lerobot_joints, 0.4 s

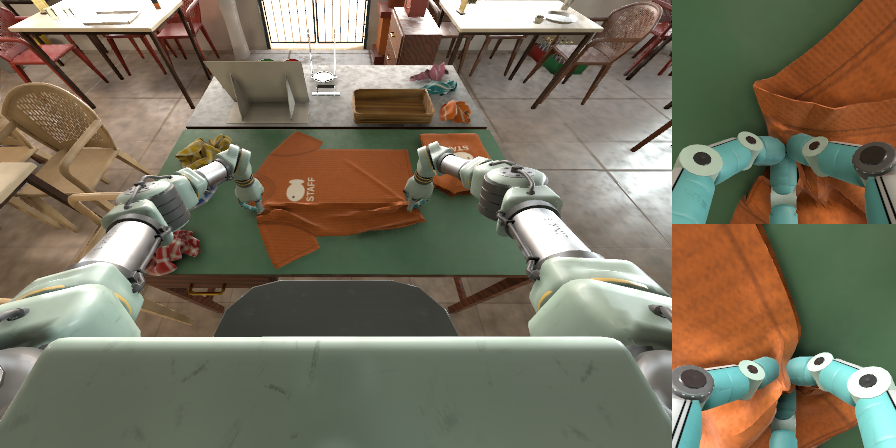R joints 68 23 -100 39 -112 74 -31, 611 -293 816, 0 -4 -100, -87 -50 2, 5, tips 0 -12 144, 9 4 144, -8 4 143. L joints 62 26 -82 44 -131 83 -18, 598 303 815, -1 5 -100, 97 -26 -2, 1, tips 0 11 144, 7 -4 142, -6 -4 142. Torso joints 493. Base. Head 0 58. Camera 97 0 1513, 53 0 -85, 0 -100 0
{"right_j1.pos": 68.1, "right_j2.pos": 22.7, "right_j3.pos": -100.4, "right_j4.pos": 39.2, "right_j5.pos": -112.1, "right_j6.pos": 74.1, "right_j7.pos": -31.2, "right_grip.pos": 3, "right_thumb_x.pos": 0.0, "right_thumb_y.pos": -11.8, "right_thumb_z.pos": 144.0, "right_index_x.pos": 9.2, "right_index_y.pos": 4.5, "right_index_z.pos": 143.5, "right_middle_x.pos": -8.2, "right_middle_y.pos": 4.1, "right_middle_z.pos": 143.3, "left_j1.pos": 62.0, "left_j2.pos": 25.9, "left_j3.pos": -82.3, "left_j4.pos": 44.4, "left_j5.pos": -131.3, "left_j6.pos": 83.0, "left_j7.pos": -18.4, "left_grip.pos": 1, "left_thumb_x.pos": 0.0, "left_thumb_y.pos": 11.0, "left_thumb_z.pos": 144.0, "left_index_x.pos": 6.5, "left_index_y.pos": -4.2, "left_index_z.pos": 142.5, "left_middle_x.pos": -5.8, "left_middle_y.pos": -3.9, "left_middle_z.pos": 142.3, "t1.pos": 492.7, "forward.pos": 0.0, "left.pos": 0.0, "turn_left.pos": 0.0, "pan.pos": 0.0, "tilt.pos": 58.0}

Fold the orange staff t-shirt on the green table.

{"right_j1.pos": 68.1, "right_j2.pos": 22.8, "right_j3.pos": -100.4, "right_j4.pos": 39.4, "right_j5.pos": -112.1, "right_j6.pos": 74.1, "right_j7.pos": -31.0, "right_grip.pos": 19, "right_thumb_x.pos": 0.0, "right_thumb_y.pos": 13.2, "right_thumb_z.pos": 127.9, "right_index_x.pos": -21.7, "right_index_y.pos": -12.8, "right_index_z.pos": 116.5, "right_middle_x.pos": 21.9, "right_middle_y.pos": -12.8, "right_middle_z.pos": 116.3, "left_j1.pos": 61.9, "left_j2.pos": 25.7, "left_j3.pos": -82.3, "left_j4.pos": 44.3, "left_j5.pos": -131.3, "left_j6.pos": 82.9, "left_j7.pos": -18.3, "left_grip.pos": 19, "left_thumb_x.pos": 0.0, "left_thumb_y.pos": -15.0, "left_thumb_z.pos": 127.0, "left_index_x.pos": -21.4, "left_index_y.pos": 12.6, "left_index_z.pos": 117.2, "left_middle_x.pos": 21.2, "left_middle_y.pos": 12.2, "left_middle_z.pos": 118.0, "t1.pos": 492.7, "forward.pos": 0.1, "left.pos": 0.0, "turn_left.pos": 0.0, "pan.pos": -0.2, "tilt.pos": 57.9}
